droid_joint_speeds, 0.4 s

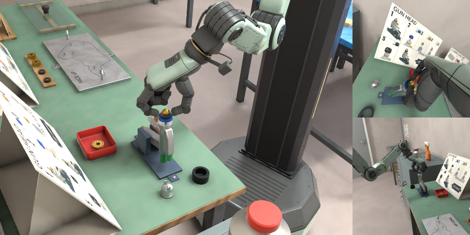R joints -9 24 95 -29 -95 44, 691 6 168, -1 0 -100, 72 -70 0, 14, tips 22 33 129, 23 80 130, 8 53 87, -13 49 77. Torso joints 684. Base. Camera 1302 503 747, -64 -48 -60, -63 77 5

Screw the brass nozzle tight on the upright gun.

[0.33, -0.12, 0.20, 0.95, 0.37, -1.48, 0.88, 0.000, 0.000, 0.000, 0.000, 0.000, 0.000, 0.000, 0.000, 0.000, 0.000, -0.004, 0.004, 0.000, 0.000, 0.000, 0.000]
